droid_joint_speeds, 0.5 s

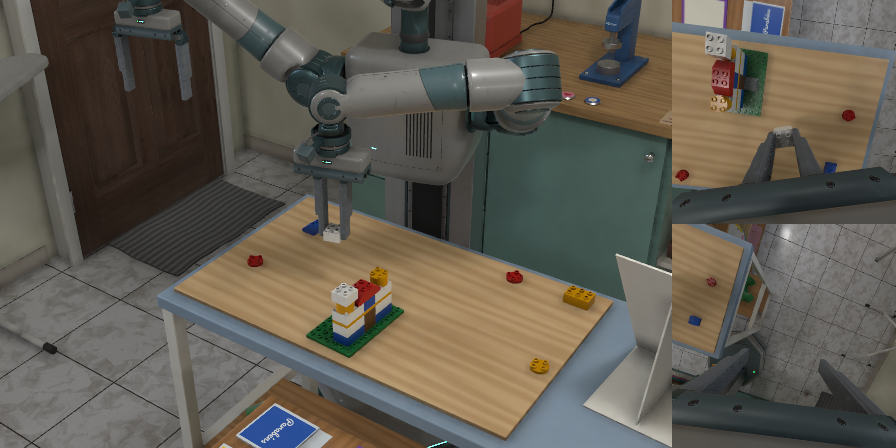R joints -5 126 31 105 -48 100 -150, 420 -432 270, 0 0 -100, 0 -100 0, 128. L joints 122 18 -106 92 -60 84 71, 583 37 124, 0 0 -100, 5 -100 0, 30. Torso joints 531. Base. Camera 1887 648 1009, -78 -36 -52, -41 91 -3

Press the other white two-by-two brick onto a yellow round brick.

[0.00, 0.00, 0.00, 0.00, 0.00, 0.00, 0.00, 0.00, -0.09, 0.24, -0.01, -0.24, -0.11, 0.17, -0.89, 0.86, 0.001, 0.000, 0.000, 0.000]
